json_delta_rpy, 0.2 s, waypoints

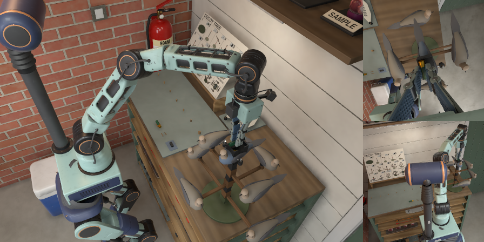R 460 -314 384, 2 0 -100, 6 -100 0, 12. Base. Camera 35 -785 1092, 30 63 -72, 90 -43 0

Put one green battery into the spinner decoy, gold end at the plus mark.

{"arm": {"position": {"x": 0.4, "y": -0.1, "z": -0.4}, "rotation": {"roll": -0.3, "pitch": 0.7, "yaw": 0.0}, "grip": 0.13}, "base": {"forward": -0.3, "left": -0.4, "turn_left": 0.0}}
